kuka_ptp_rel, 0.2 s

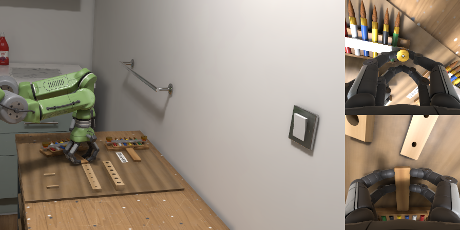R joints -28 20 26 48 142 115 -32, 536 40 10, 0 0 -100, -93 -36 0, 27, tips 18 -22 129, 18 21 129, -18 21 129, -18 -22 129. L joints -1 13 29 63 131 133 -17, 566 188 57, 0 0 -100, 86 51 0, 18, tips 19 18 145, 18 -16 146, -18 -4 145, -18 4 145. Torso joints 771. Base. Camera 222 -1593 701, 37 89 -27, 93 -36 9

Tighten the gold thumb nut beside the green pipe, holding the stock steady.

R: GRIP(12.1)
L: PTP_REL {A1 -0.14, A2 -1.42, A3 1.79, A4 -0.45, A5 0.16, A6 -0.21, A7 -11.00}
L: GRIP(2.6)
